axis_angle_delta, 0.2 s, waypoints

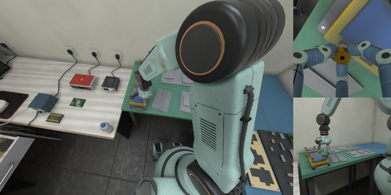R 364 220 889, 0 0 -100, 100 2 0, 18, tips 0 -16 146, 15 8 146, -15 9 146. Base. Camera 39 210 1503, 49 0 -87, -1 -100 0

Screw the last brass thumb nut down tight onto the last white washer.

position: 0.0 -0.1 0.1; rotation: 0.00 0.00 -1.00 53.7; gripper: 0.4; thumb: 0.0 1.2 -0.6; index: -1.5 -0.7 -0.8; middle: 1.3 -1.1 -0.8
base: 0.0 0.0 0.0
